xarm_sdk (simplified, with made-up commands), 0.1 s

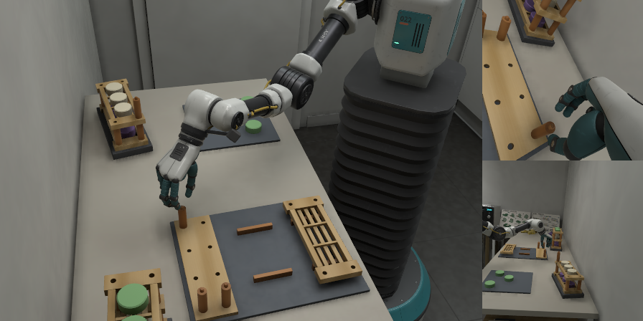R 695 -345 111, 5 -1 -100, 99 -12 5, 34, tips 15 22 124, 24 71 125, 6 71 125, -10 41 66, -21 39 60. Base. Camera 1416 190 912, -70 -37 -61, -47 88 1
arm.set_servo_cartesian([694.5, -345.5, 111.2, 177.0, 0.0, 83.0])
arm.set_gripper_position(302)
arm.move_thumb(14.8, 21.8, 124.1)
arm.move_index(23.8, 71.0, 125.4)
arm.move_middle(6.1, 70.8, 125.3)
arm.move_ring(-10.1, 40.5, 65.6)
arm.move_little(-21.0, 38.7, 59.9)
base.move(0.0, 0.0, 0.0)

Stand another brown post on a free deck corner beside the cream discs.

arm.set_servo_cartesian([695.4, -346.2, 88.4, 177.0, 0.0, 82.9])
arm.set_gripper_position(238)
arm.move_thumb(14.8, 25.7, 124.1)
arm.move_index(23.8, 66.1, 125.4)
arm.move_middle(6.1, 66.0, 125.3)
arm.move_ring(-10.2, 40.6, 65.7)
arm.move_little(-20.6, 38.7, 59.8)
base.move(0.1, 0.1, 0.0)
